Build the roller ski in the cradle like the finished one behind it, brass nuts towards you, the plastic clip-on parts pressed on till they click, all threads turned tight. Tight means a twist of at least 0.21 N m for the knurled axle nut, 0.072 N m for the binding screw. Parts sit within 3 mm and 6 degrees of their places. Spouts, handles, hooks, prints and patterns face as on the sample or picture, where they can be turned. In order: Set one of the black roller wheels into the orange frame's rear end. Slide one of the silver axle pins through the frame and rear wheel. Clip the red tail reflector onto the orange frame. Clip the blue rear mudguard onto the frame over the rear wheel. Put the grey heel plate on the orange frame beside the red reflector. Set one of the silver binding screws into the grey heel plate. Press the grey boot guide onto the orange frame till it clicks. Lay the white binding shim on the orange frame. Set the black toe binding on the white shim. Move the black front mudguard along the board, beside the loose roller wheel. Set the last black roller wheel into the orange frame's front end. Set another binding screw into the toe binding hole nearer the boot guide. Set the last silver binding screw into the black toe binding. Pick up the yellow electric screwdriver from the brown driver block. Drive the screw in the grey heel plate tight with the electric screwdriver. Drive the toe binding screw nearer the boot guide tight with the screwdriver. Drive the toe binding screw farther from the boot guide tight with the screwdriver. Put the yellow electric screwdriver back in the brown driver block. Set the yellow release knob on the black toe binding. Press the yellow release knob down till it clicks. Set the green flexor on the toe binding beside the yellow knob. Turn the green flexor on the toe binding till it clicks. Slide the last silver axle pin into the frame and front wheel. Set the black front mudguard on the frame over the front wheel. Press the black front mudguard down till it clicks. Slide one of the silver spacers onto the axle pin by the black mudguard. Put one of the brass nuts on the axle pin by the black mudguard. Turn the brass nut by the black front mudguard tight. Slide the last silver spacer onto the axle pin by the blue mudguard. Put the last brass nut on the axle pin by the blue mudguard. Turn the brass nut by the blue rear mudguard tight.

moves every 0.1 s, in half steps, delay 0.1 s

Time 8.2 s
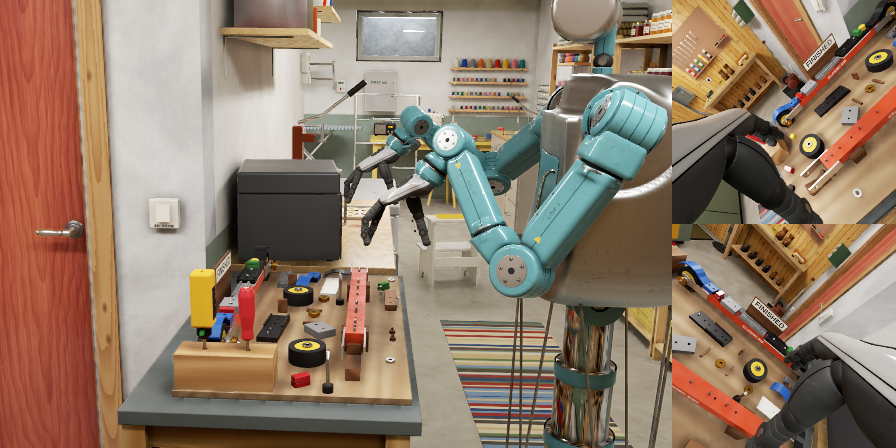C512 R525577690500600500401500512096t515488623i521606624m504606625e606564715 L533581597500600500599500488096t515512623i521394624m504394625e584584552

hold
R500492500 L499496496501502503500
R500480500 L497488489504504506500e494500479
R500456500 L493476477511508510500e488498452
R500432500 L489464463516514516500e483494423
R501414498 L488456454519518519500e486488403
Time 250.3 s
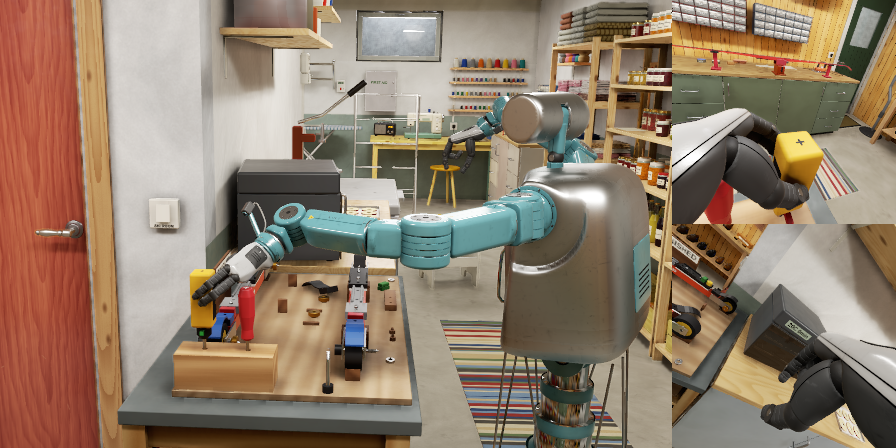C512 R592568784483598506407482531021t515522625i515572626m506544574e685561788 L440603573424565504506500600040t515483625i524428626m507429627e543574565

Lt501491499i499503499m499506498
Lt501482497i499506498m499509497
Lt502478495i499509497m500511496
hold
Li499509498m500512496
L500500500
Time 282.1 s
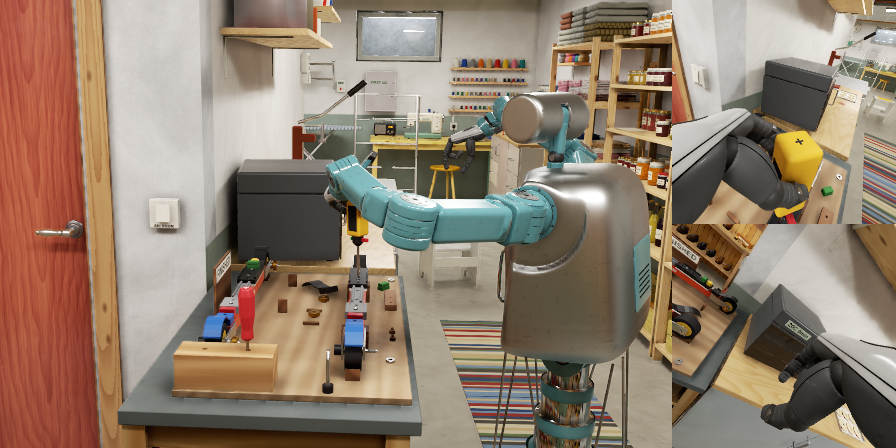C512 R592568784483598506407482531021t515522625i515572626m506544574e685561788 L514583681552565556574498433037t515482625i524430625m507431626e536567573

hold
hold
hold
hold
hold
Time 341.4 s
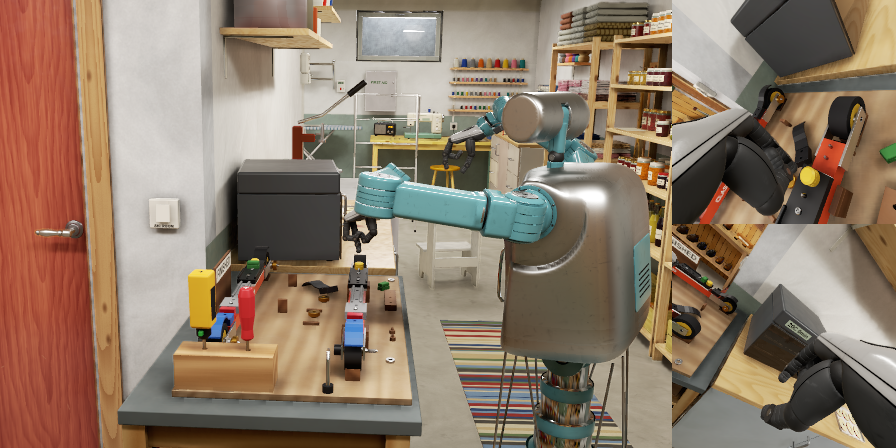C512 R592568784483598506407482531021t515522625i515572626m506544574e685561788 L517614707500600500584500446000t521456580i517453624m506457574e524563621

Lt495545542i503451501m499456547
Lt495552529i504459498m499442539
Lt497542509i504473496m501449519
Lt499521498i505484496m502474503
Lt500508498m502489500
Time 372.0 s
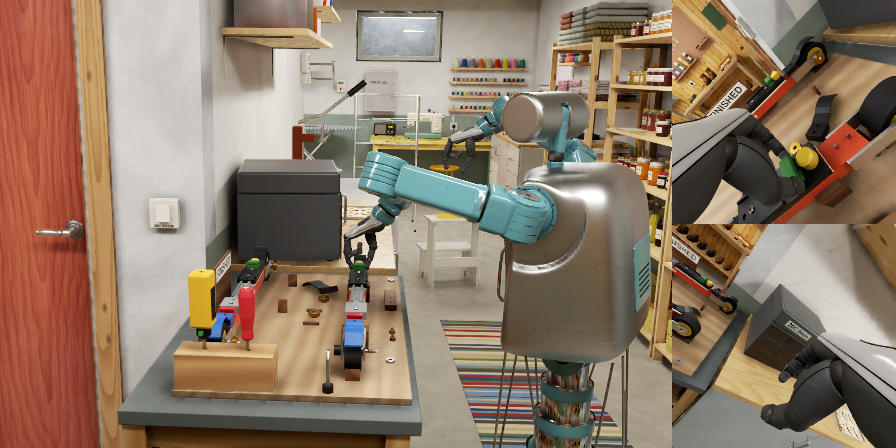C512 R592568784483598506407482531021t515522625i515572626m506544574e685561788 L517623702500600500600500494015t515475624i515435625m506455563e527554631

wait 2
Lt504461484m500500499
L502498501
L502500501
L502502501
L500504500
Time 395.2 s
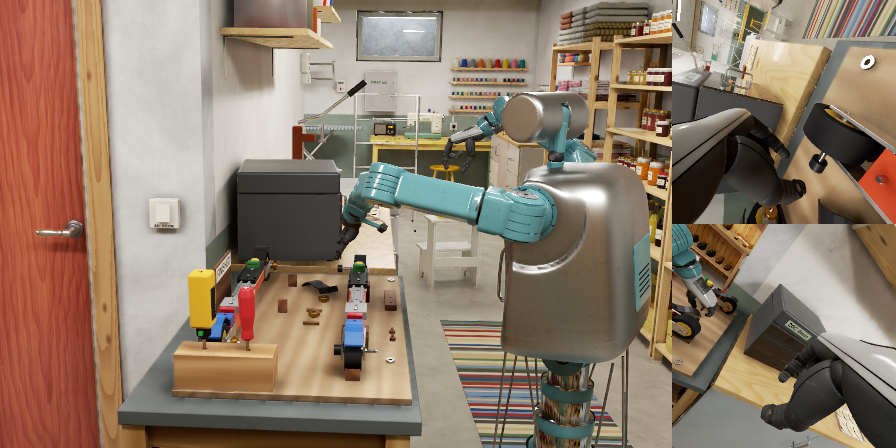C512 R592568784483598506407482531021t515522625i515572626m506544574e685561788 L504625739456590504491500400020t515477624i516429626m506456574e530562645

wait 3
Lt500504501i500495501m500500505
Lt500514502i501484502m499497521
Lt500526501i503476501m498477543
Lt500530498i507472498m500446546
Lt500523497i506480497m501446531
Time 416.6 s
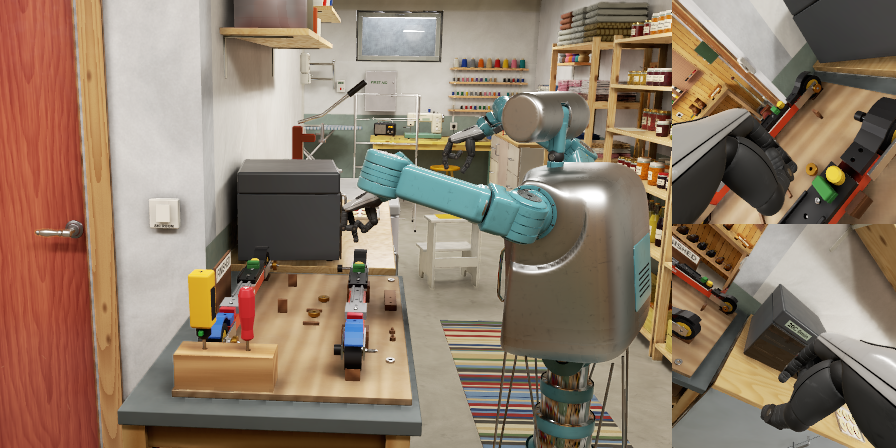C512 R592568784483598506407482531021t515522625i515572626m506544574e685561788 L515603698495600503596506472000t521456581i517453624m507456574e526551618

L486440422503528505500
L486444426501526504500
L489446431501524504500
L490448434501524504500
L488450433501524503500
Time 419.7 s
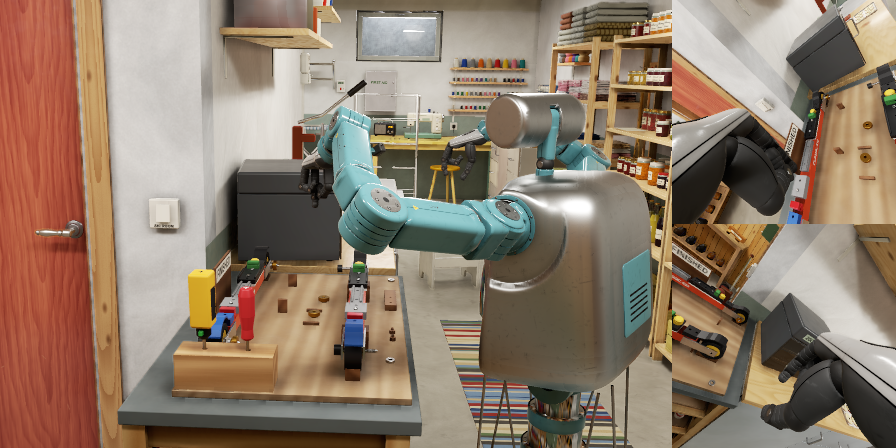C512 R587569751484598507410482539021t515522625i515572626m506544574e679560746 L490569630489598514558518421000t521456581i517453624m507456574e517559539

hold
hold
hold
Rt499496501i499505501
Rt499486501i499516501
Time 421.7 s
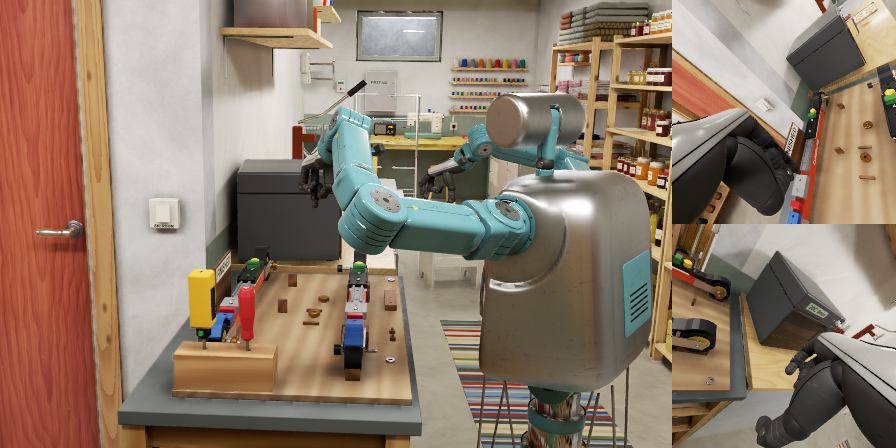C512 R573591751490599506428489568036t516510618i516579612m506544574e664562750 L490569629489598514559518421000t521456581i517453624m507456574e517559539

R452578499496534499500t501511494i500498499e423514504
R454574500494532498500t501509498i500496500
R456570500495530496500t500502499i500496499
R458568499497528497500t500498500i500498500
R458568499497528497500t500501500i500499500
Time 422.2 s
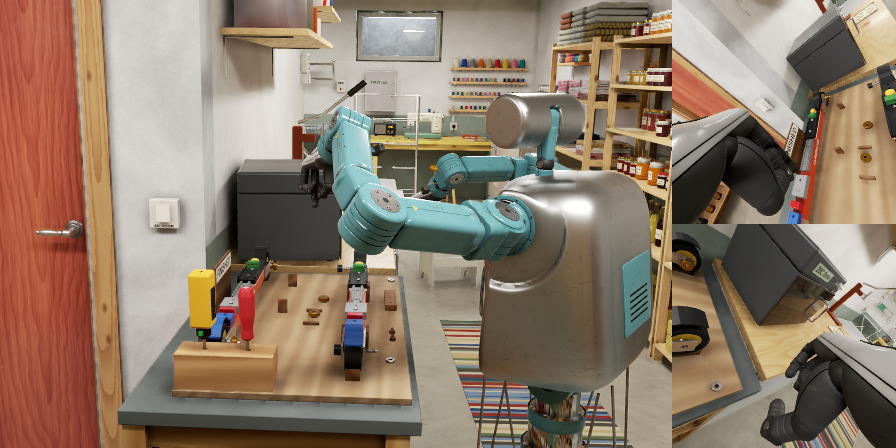C512 R560612751495600504451494587019t517523607i517571608m506544574e644566751 L490569629489598514559518421000t521456581i517453624m507456574e517559539

R460568501496530499500
R460568501496530499500t500501500i500499500e432526482
R460566500497528497500t500504498i501495498m500500499
R460564500497526497500t500501500i500499500m501500500
R468560500497522497500i500501500
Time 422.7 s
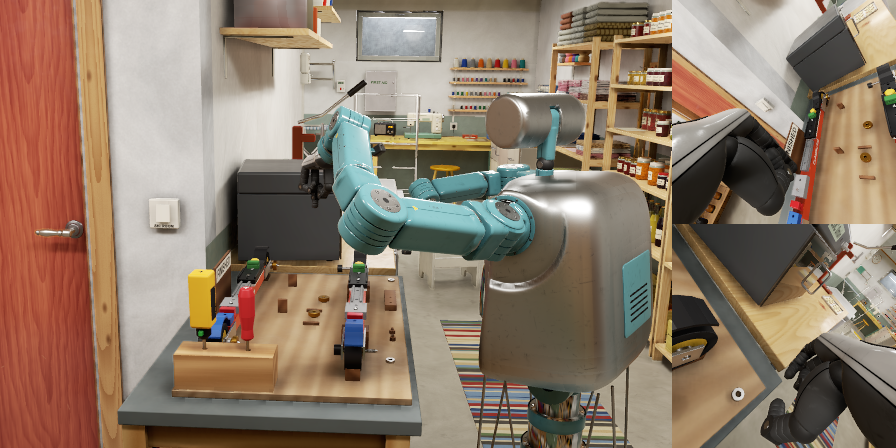C512 R549629751499600501476498597018t516523606i517569607m506544574e626574747 L490569629489598514559518421000t521456581i517453624m507456574e517559539

R479552501498516499500m500500501
R489536501
R496522499
R498510499500500500500
hold
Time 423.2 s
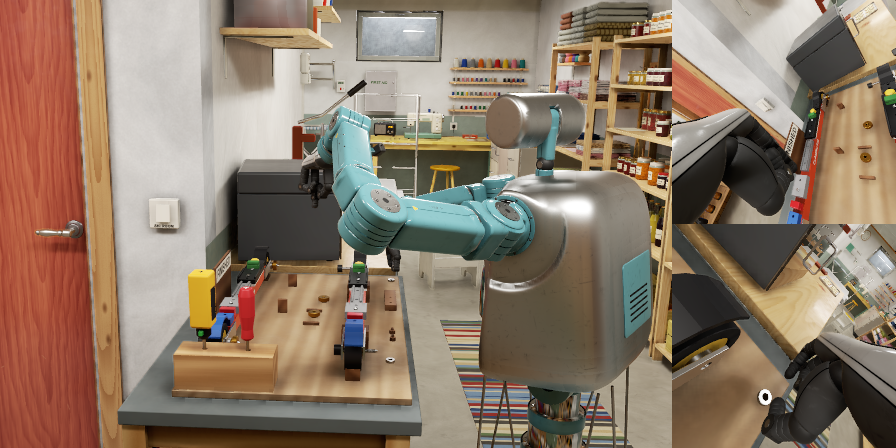C512 R544641751500600500488500599017t516524607i517570607m506544574e618581743 L490569629489598514559518421000t521456581i517453624m507456574e517559539

hold
hold
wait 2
R502498501
hold
hold
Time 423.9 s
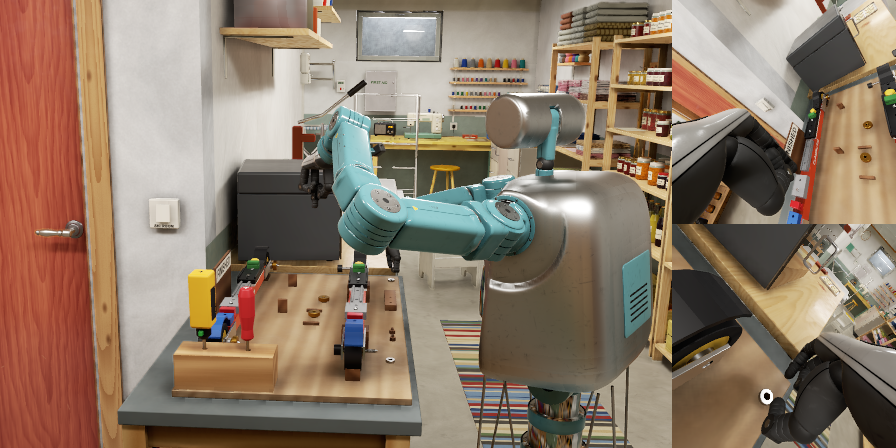C512 R544641751500600500488500599017t516524607i517570607m506544574e618581743 L490569629489598514559518421000t521456581i517453624m507456574e517559539

hold
R500504500
R500510500
R500518500
R500524500
R501526498
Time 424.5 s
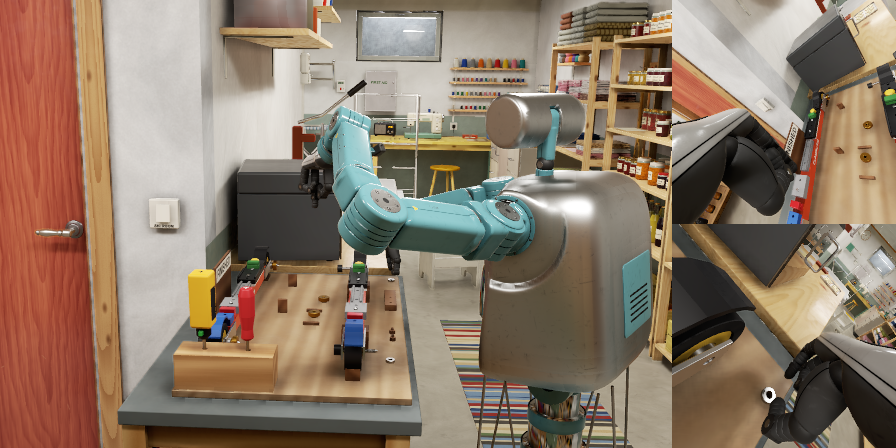C512 R544644751500600500488500599017t516524607i517570607m506544574e618582743 L490569629489598514559518421000t521456581i517453624m507456574e517559539

R501526498e495506496
R500526500
R500522500
R500518500
R500512500
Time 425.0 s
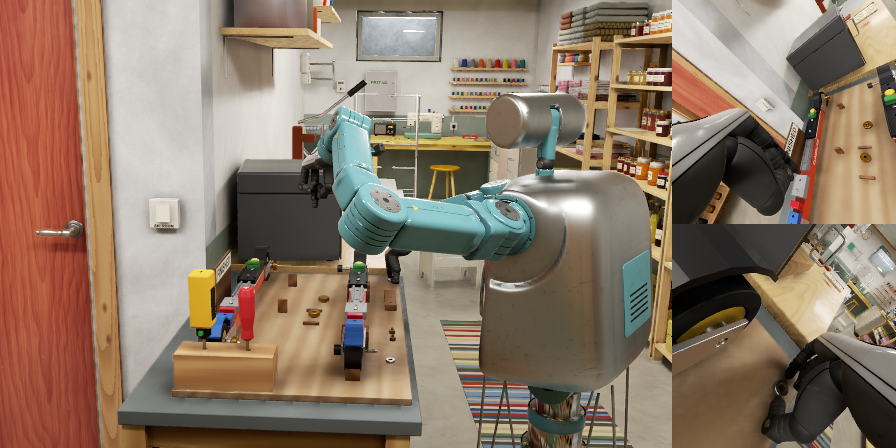C512 R544650751500600500488500599017t516524606i517569607m506544574e617584742 L490569629489598514559518421000t521456581i517453624m507456574e517559539

Ri500500501
Rt501500500
Rt501505500i500496501
hold
R500510500
Ri501496501
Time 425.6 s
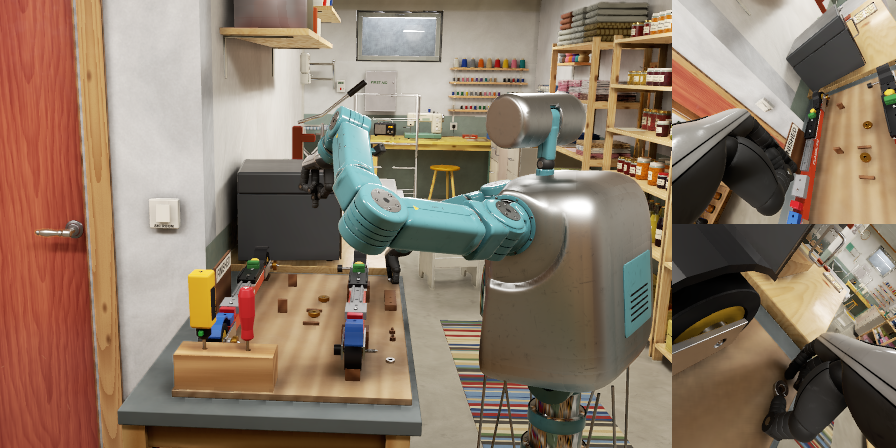C512 R544650751500600500488500599014t517527606i517568607m506544574e617585742 L490569629489598514559518421000t521456581i517453624m507456574e517559539

Ri500496501
hold
Rt500502500i500495500
Rt500503500
hold
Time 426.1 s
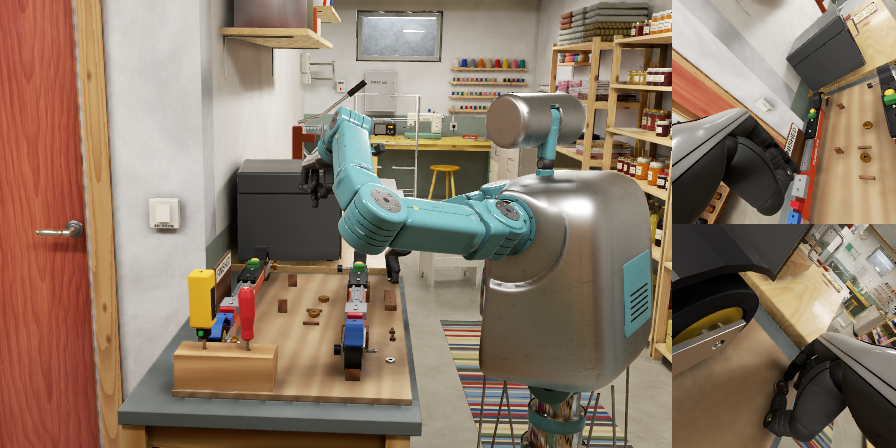C512 R544650751499600501488499599010t517529606i518565607m506544574e617585742 L490569629489598514559518421000t521456581i517453624m507456574e517559539

Ri501496501
Rt501503501
Ri501496501
Rt500503500i500495500
Rt501499499i500499499
Rt501501498i500497498m500500498
Rm500500497
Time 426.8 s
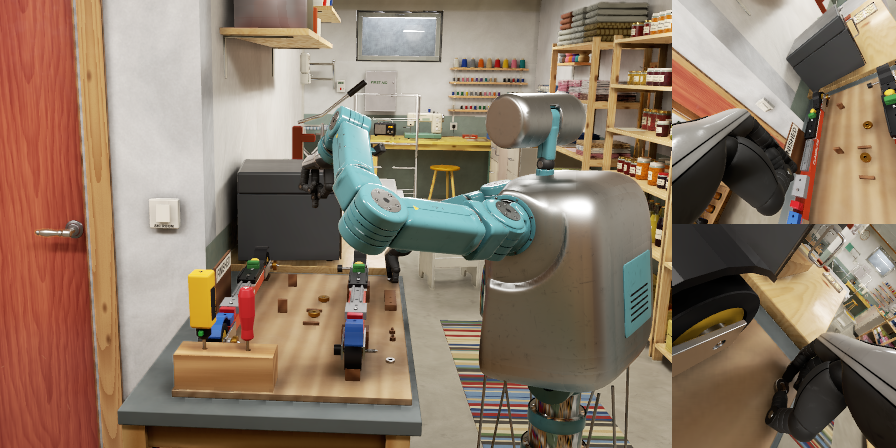C512 R544650751499600500488499599006t517532606i518563607m506544574e617585742 L490569629489598514559518421000t521456581i517453624m507456574e517559539

Rt501502500i500497500
Rm500500497
Rm500500497
hold
Rm500500497
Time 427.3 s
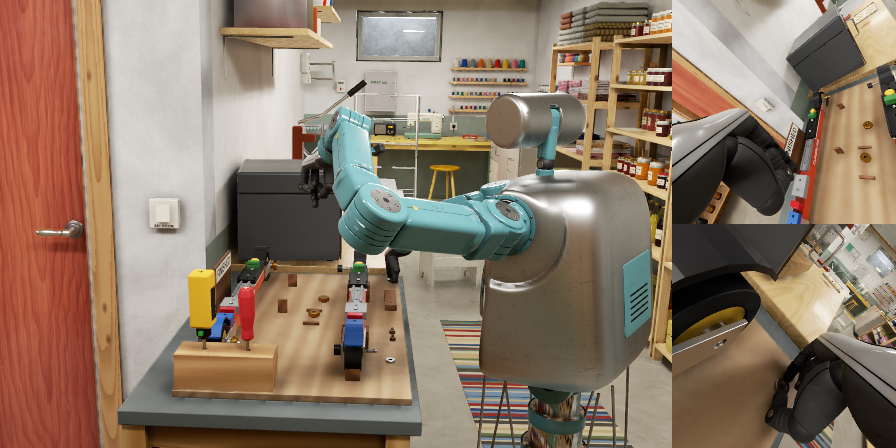C512 R544650751500600501488499599006t518532606i518563607m506544570e617585742 L490569629489598514559518421000t521456581i517453624m507456574e517559539

hold
Rm500500497 Lt500499508i499491503
Lt498508529i498472505
Lt495532542i496453502
Rm500501498 Lt495551535i499450498
Lt496549517i500465495
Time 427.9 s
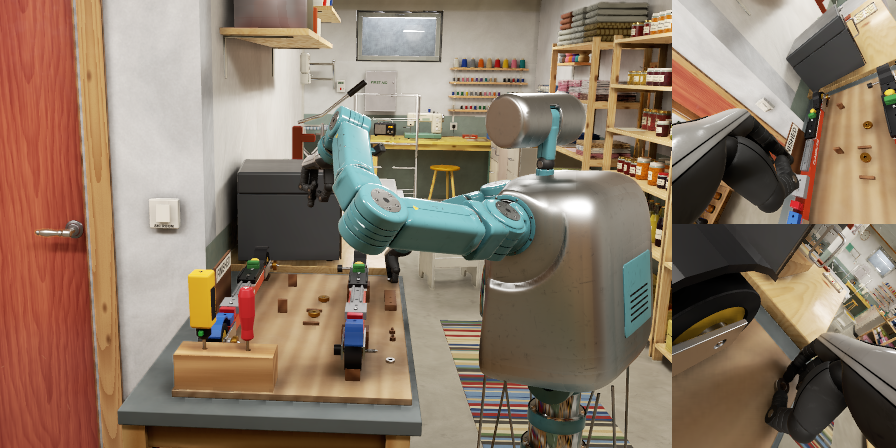C512 R544650751500600501488499599006t518532606i518563607m506544566e617585742 L490569629489598514559518421005t520462607i515430629m507456574e517559539

Lt498530502
Lt499513498
hold
Li500497499
hold
hold
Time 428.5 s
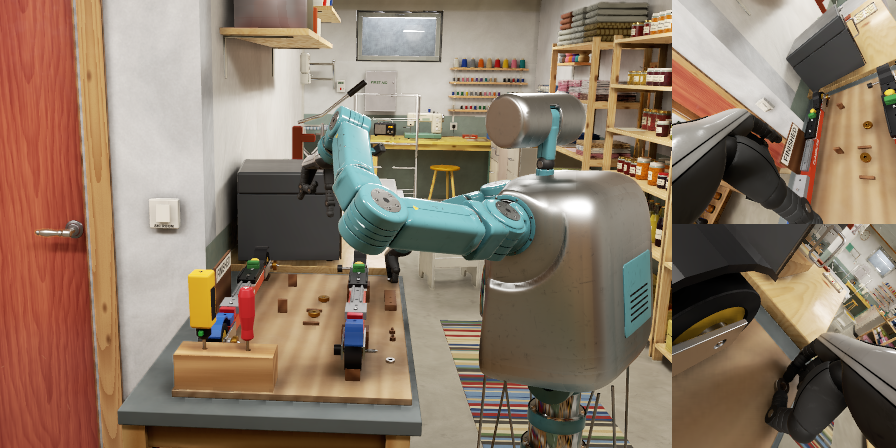C512 R544650751500600501488499599006t518532606i518563607m506545564e617585742 L490569629489598514559518421071t515512623i515396624m507456574e517559539

hold
L501506511504504499500t500495501i500501500
L501512523509508499500t500489502i500506502
L503524541515516499500t500484501i500511501
L505532556521522499500t500487500i500515501
L505538567526526498500t500490500i500512500
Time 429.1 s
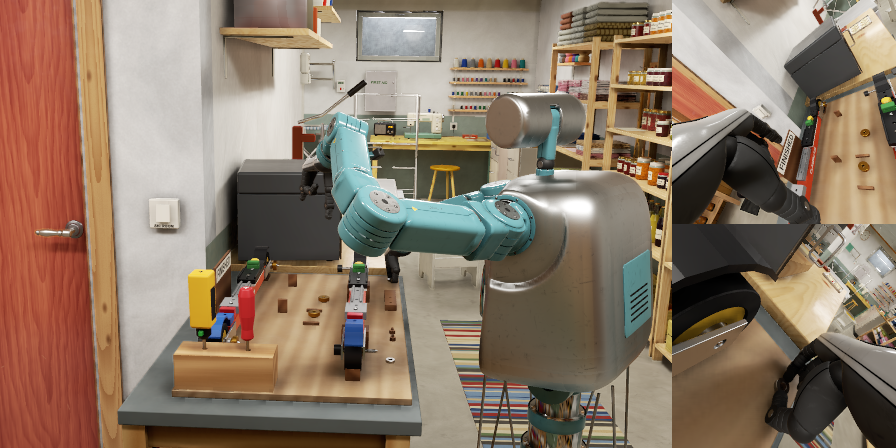C512 R544650751500600501488499599006t518532606i518563607m506545564e617585742 L491571634491597521554522419060t515502625i515400625m507456574e517560539

L506540571528528499500t500490500i500511500
L505542573528528499500t500487500i500512500
L505542573528528499500t500487500i500512500
Rt499502499 L505542573528530499500t500490500i500512500
L505540573528530499500t500496499i500505499
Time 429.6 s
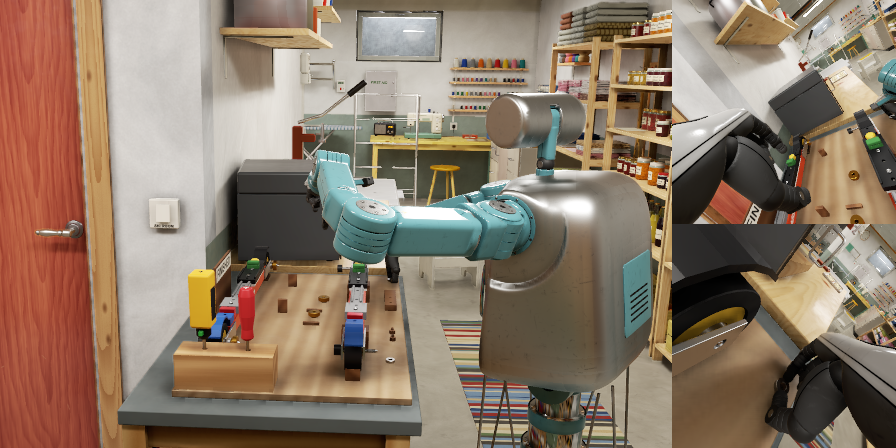C512 R544650751500600501488499599006t518532606i518563607m506545564e617585742 L493581654500590544533541415032t515484625i515420625m507456574e513565543

L505540573528528497500t501480495i502521495m500500498
L505542575528528499500t500499500i500502500m500501500
L503542575528528499500t501489498i501512498m500501499
L503542575527526500500t499508502i499492502m500500502
L505542573521522501500
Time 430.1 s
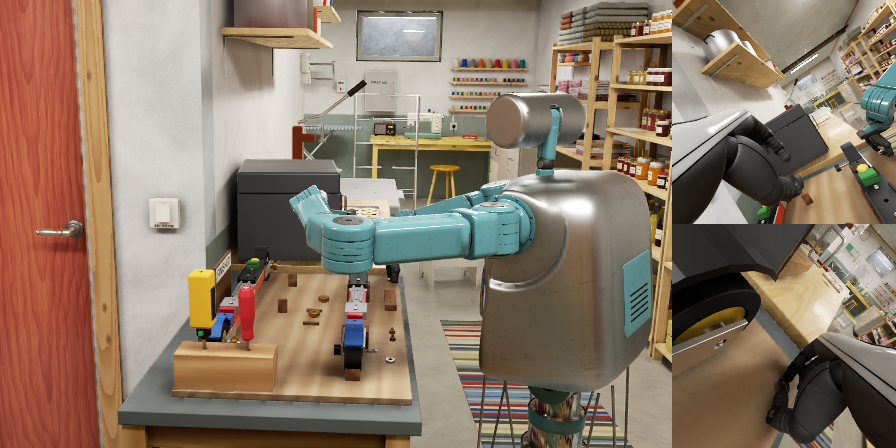C512 R544650751500600501488499599006t517533605i518563607m506545564e617585742 L495591674517576563512561422013t516473623i516433624m507457573e506576556

L509540575510516503500e490550577
L509538576498508506500e488512576
L510536577489502509500
L509536576484498510500
L509534576484496511500
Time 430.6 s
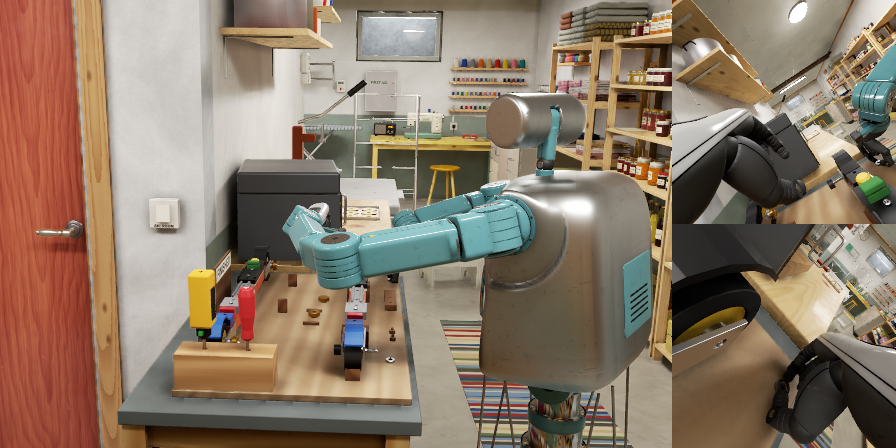C512 R544650751500600501488499599006t517533605i518563607m506545564e617585742 L497602694522573564501566425021t515478624i515428625m507456575e503586576

L509536576482496511500
L509536576482496511500
L509536576482498511500
L509536576484498511500
L510536577484496510500e527478591
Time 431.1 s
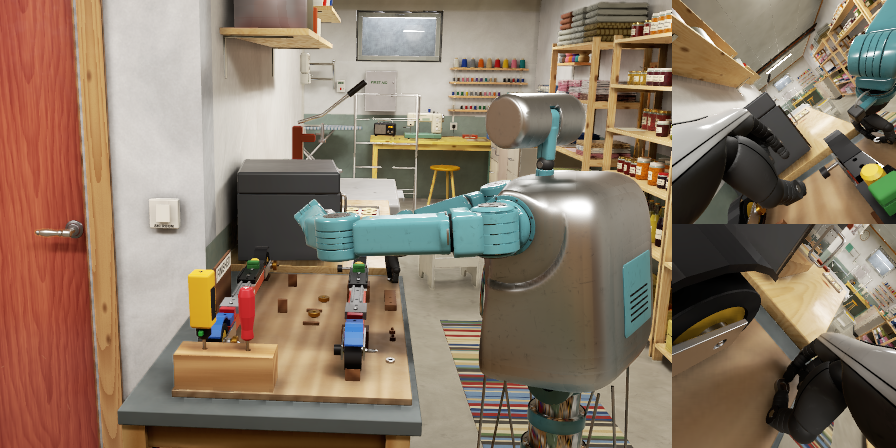C512 R544650751500600501488499599006t517533605i518563607m506545564e617585742 L500611714514584552497553415021t515478624i515428625m507456575e504579598

L510536577482496509500
L508534578482496511500
L507538574484498511500
L507538561487498508500
L505538544490498505500
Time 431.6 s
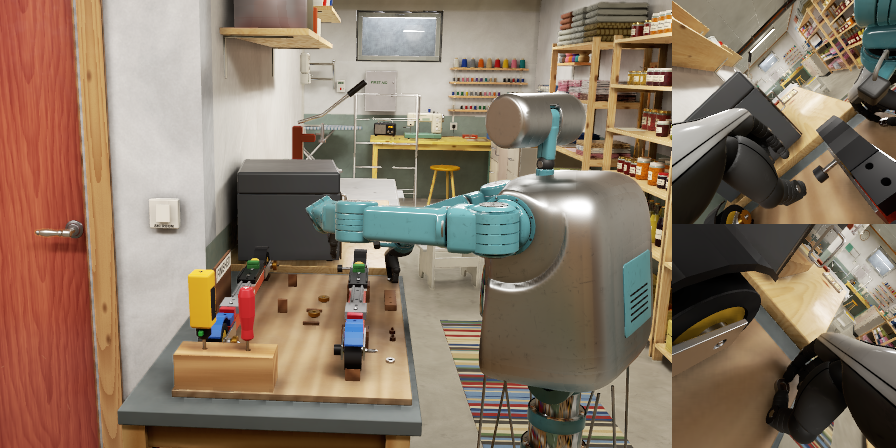C512 R544650751500600501488499599006t517533605i518563607m506545564e617585742 L502621733505592538495538408021t515478624i515428625m507456575e515578624

L501530523
L499520508
L497510501
hold
hold
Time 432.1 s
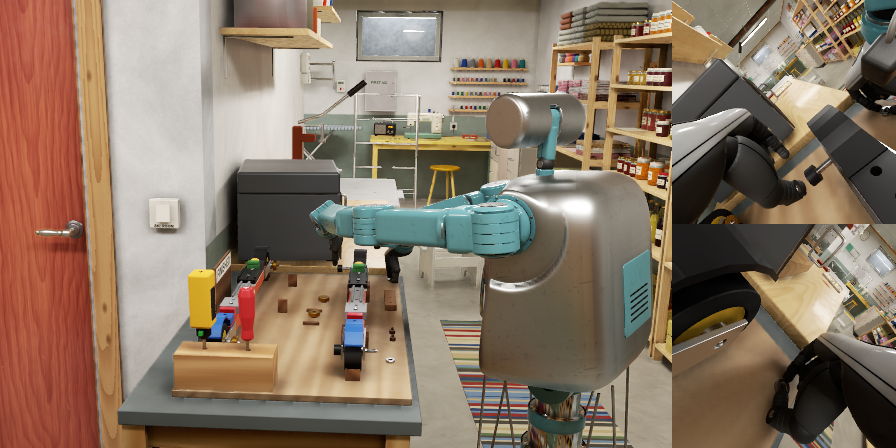C512 R544650751500600501488499599006t517533605i518563607m506545564e617585742 L502628739502594534495534406021t515478624i515428625m507456575e523582634

hold
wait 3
L504504501
L506510502499500502500
L510520501
L512526502
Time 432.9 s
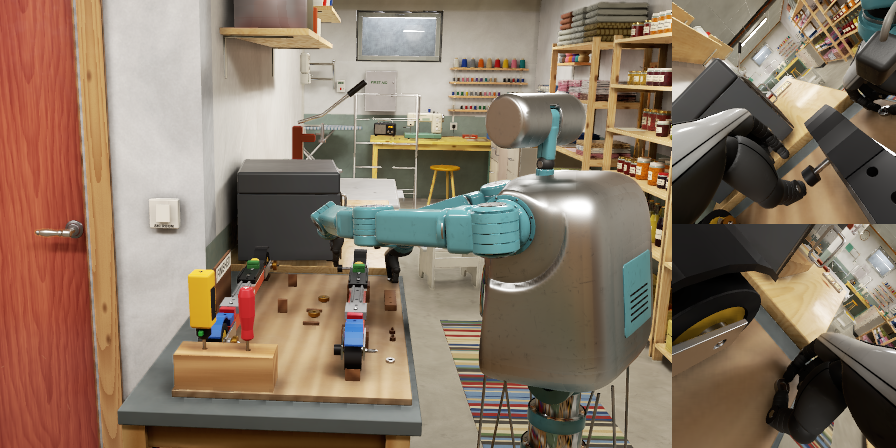C512 R544650751499600501488499599006t517533605i518563607m506545564e617585742 L503629739502594534495534406021t515478624i515428625m507456575e523582634

L508528501
L504526501
L500520500
L500514500
hold
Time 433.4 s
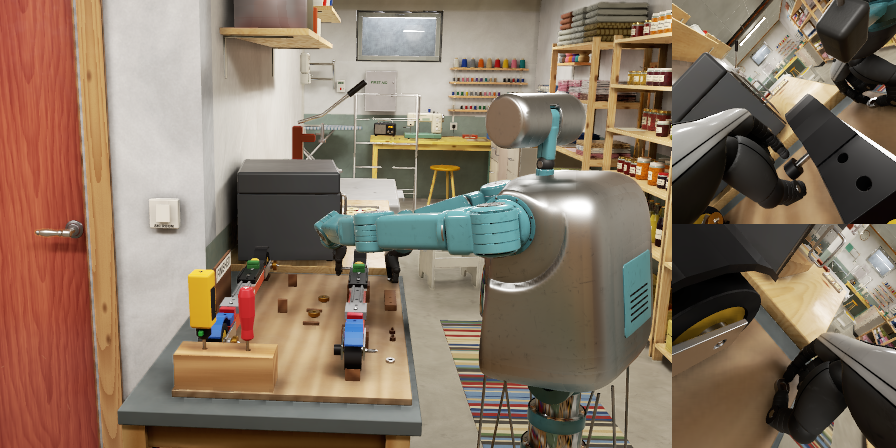C512 R544650751500600501488499599006t517533605i518563607m506545564e617585742 L505635739502594534494534406021t515478624i515428625m507456575e524586634

hold
hold
Lt501494500i500503500
hold
Lt500494500i500504500
Lt500495500i500503500
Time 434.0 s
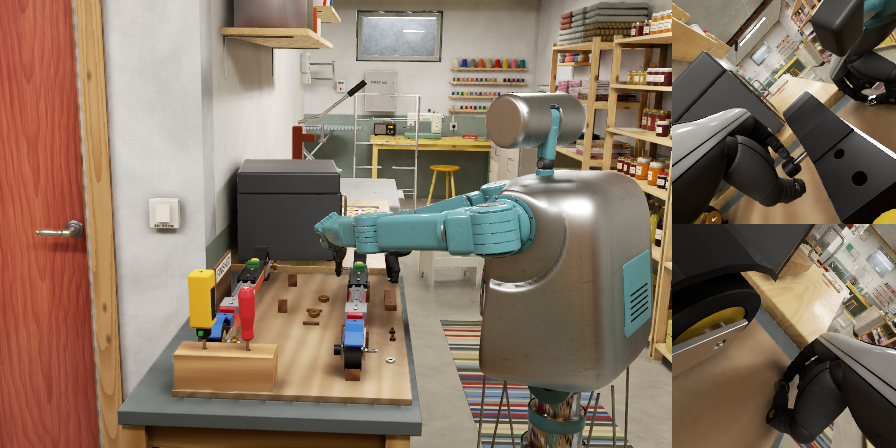C512 R544650751499600501488499599006t517533605i518563607m506545564e617585742 L505636739502594534494534406017t515475624i515430625m507456575e524586634

Lt500496500i500503500
Lt500496500i500503500
Lt500496500i500504500
Lt500496500
Lt500499500i500499500
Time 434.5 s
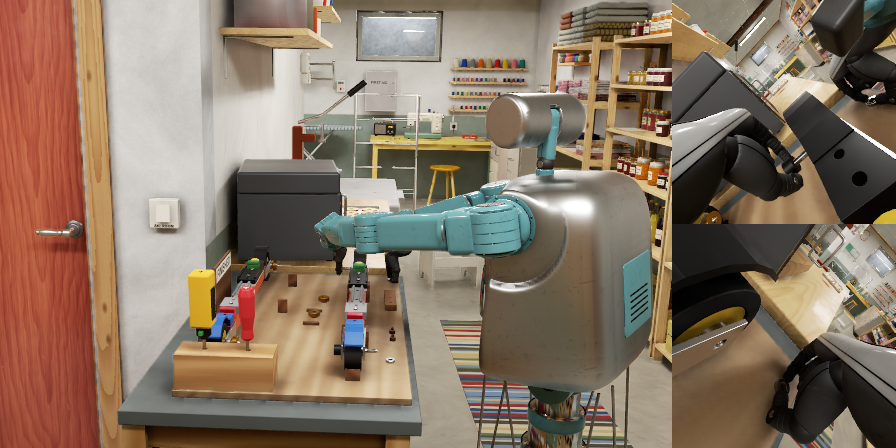C512 R544650751500600501488499599006t517533605i518563607m506545564e617585742 L505636739502594534494534406009t515469625i515434625m507456575e524586634

Lt501492497i501507498m500500498
Lt501485495i502514496m500500497
Lt502480492i503520493
Lt502481493m500500497
Lm500500497
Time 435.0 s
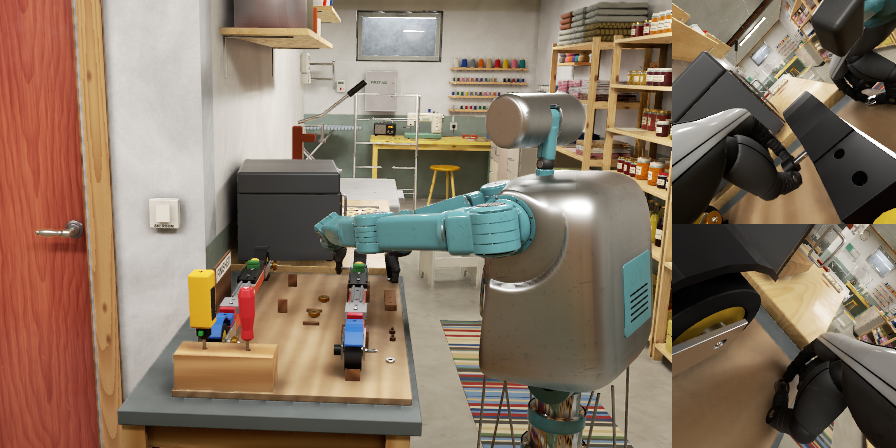C512 R544650751500600501488499599006t517533605i518563607m506545564e617585742 L505636739501594534494534406006t515467624i516436625m507456572e524586634

Lm500500497
Lm500500497
Lm500500497
hold
Lm500500497
hold
L502500501m500500497
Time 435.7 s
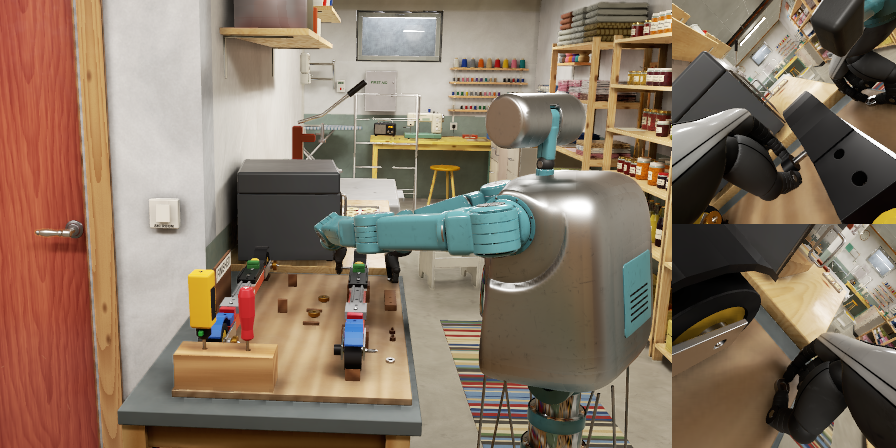C512 R544650751500600501488499599006t517533605i518563607m506545564e617585742 L505636739501594534494534406006t516466624i516436625m507456566e524586634

Rt501501500i501496499 L504498499
L509496499
L513498498m500499499
L515500499
L515502499e492486493
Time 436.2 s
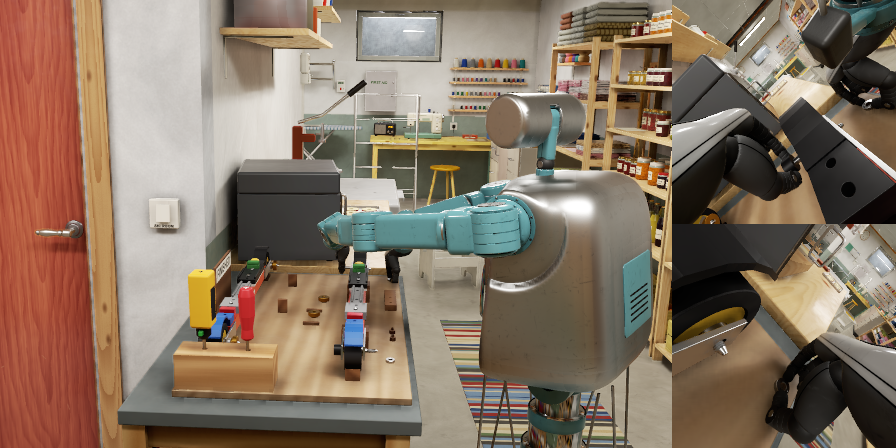C512 R544650751500600501488499599006t517532605i518562606m506545564e617585742 L507635739501594534495534406006t515466624i516436625m507455563e522585633

L513504500
L507504498
L503502499
L501498498
L500494500
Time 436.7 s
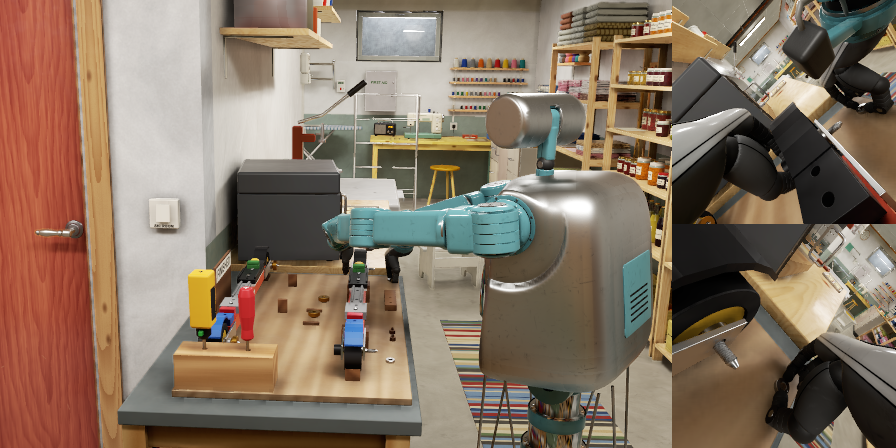C512 R544650751500600501488499599006t517532605i518562606m506545564e617585742 L510636739501594534495534406006t516466624i516436625m507455563e521583632

L500494500
L501498503
L501500503
L501502503
hold
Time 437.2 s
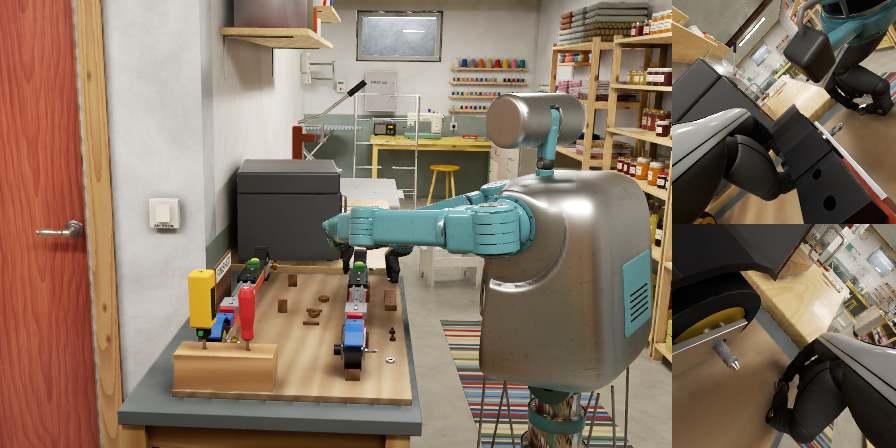C512 R544650751500600501488499599006t517532605i518562606m506545564e617585742 L510635739501594534494534406006t516467624i516436625m507455563e521583632

L501500498
L501498496
L501498498
L499498502
L501500504
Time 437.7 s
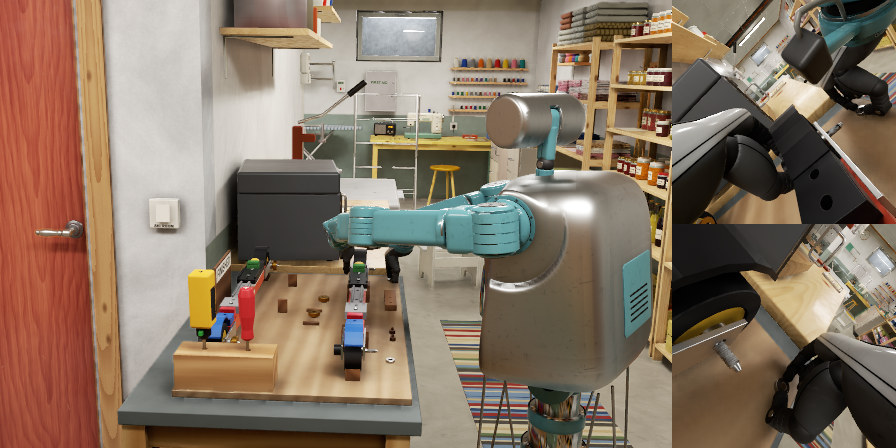C512 R544650751500600500488499599006t517532605i518562606m506545564e617585742 L510635738501594534494534406006t516467624i516436625m507455563e520582631

hold
L501500498
L501500496
L503500497
L507500498
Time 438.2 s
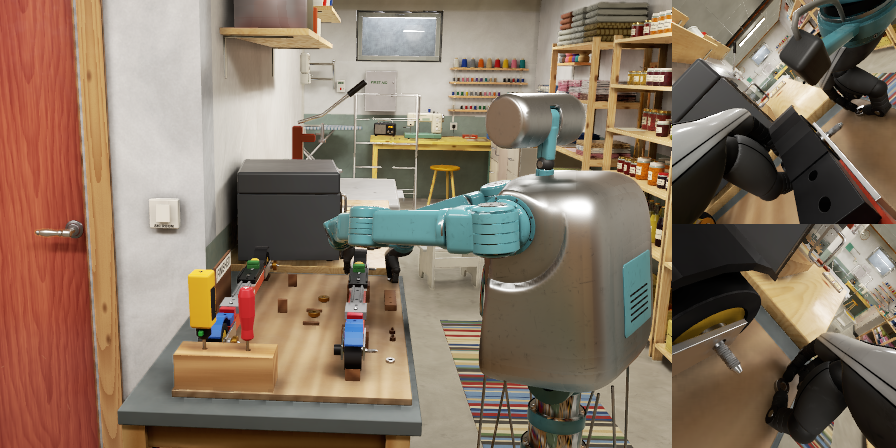C512 R544650751500600500488499599006t517532605i518562606m506545564e617585742 L511635738501594534494534406006t516467624i516436625m507455563e521582631

L508500501
hold
L503500503
hold
hold
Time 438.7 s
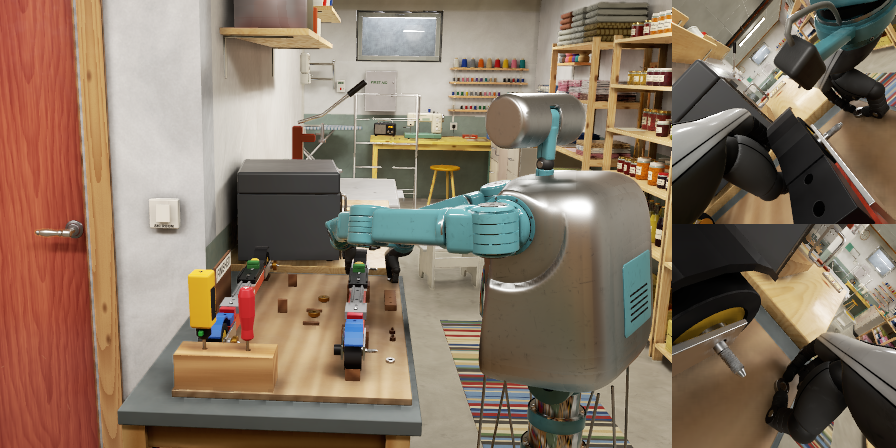C512 R544650751500600501488499599006t517532605i518562606m506545564e617585742 L512635738501594534495534406006t515467624i516436625m507455563e520582631

R501500496
R501490496
R501474496499500502500
R501460498500502506500t500503499i500497499
R499464496499504516500
